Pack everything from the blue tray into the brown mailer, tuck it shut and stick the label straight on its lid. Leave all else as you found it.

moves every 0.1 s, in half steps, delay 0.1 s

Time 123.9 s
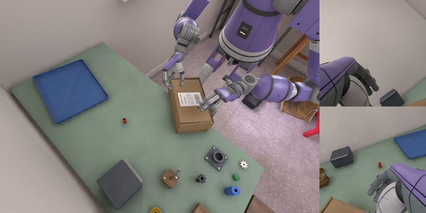C558 R525634365530571437405517474030t515524624i524570625m506567624r490540566e545624472 L562631331435563459553577534027t515476625i523435626m506435625r490460566e681608348

R427482576495506515500 L575476481500504498500
R425482577495508515500e484448588 L545486488t500498500
R430482572493508515500e489446583 L515496495
R437484564495506513500
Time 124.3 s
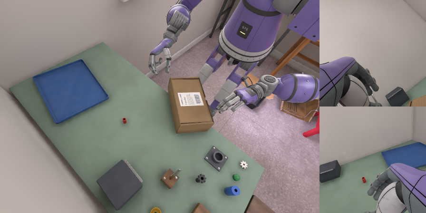C558 R510630380519571432403505478031t515524624i524570625m506570625r490540566e542614490 L572628328434564460555577533022t515472625i523435626m506435625r490460566e689596343

R452488550496504511500
R473492527
R490500510500502502500
R498502502
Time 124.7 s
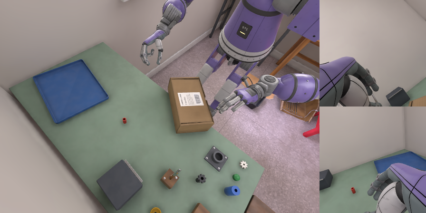C558 R503628387514571431402500480031t515524624i524570625m506570625r490540566e542608497 L572628328434564460555577533022t515472625i523435626m506435625r490460566e689597343

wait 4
R500502500
hold
hold
L513510527500508498500e509482494
